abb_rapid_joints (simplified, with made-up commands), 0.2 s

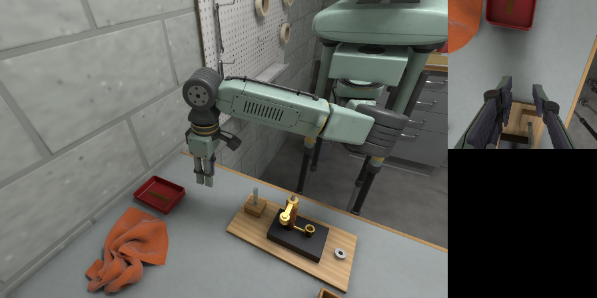R joints -16 109 78 82 -108 -100 9, 718 -269 134, 2 -8 -100, -98 -20 -1, 30. Torso joints 618. Base. Camera 1053 34 559, -64 -47 -61, -54 84 -7
MoveAbsJ [-16.4,109.1,77.8,81.8,-108.0,-99.6,8.8], v10, fine, tool0;
g_MoveTo 30.1;
Set_torso [617.9];
Set_base [0.0,0.0,0.0];

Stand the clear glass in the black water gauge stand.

MoveAbsJ [-24.7,109.9,75.7,89.5,-110.8,-102.0,6.1], v300, fine, tool0;
